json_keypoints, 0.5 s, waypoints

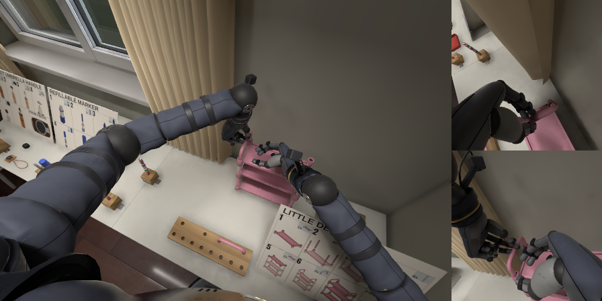R 500 -23 324, 21 79 -58, 97 -25 0, 24, tips 15 27 124, 24 66 125, 6 66 125, -10 40 66, -21 39 59. L 580 27 302, 8 -52 -85, -20 -84 50, 6, tips 15 -35 124, 24 -55 126, 7 -56 125, -10 -43 56, -22 -42 51. Base. Camera 123 13 846, 59 10 -80, 18 -98 0
{"right": {"points": [475.5, -118.2, 393.5, 479.0, -18.0, 324.1, 521.4, -29.0, 324.1], "thumb": [14.6, 27.1, 123.9], "index": [23.7, 66.1, 125.1], "middle": [5.9, 65.8, 125.0], "ring": [-9.5, 40.1, 66.3], "little": [-21.3, 38.5, 59.5]}, "left": {"points": [570.8, 89.5, 404.3, 577.7, 16.2, 308.6, 582.8, 38.2, 295.6], "thumb": [14.9, -34.7, 124.5], "index": [23.8, -55.1, 125.9], "middle": [6.7, -56.5, 125.1], "ring": [-10.1, -43.2, 55.7], "little": [-21.9, -41.9, 50.8]}, "base": [0.0, 0.0, 0.000]}

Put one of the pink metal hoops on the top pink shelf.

{"right": {"points": [475.5, -117.8, 393.6, 478.9, -17.6, 324.1, 521.4, -28.6, 324.1], "thumb": [14.7, 27.1, 123.9], "index": [23.7, 65.6, 125.0], "ring": [-9.6, 40.0, 66.2], "little": [-20.8, 38.6, 58.9]}, "left": {"points": [571.0, 89.4, 400.6, 578.1, 16.8, 304.5, 582.9, 37.4, 292.4], "thumb": [14.9, -34.1, 124.5], "index": [23.8, -55.2, 126.0], "middle": [6.7, -57.0, 125.2], "ring": [-10.4, -42.6, 55.8], "little": [-21.4, -41.5, 51.2]}, "base": [-0.1, 0.0, 0.000]}
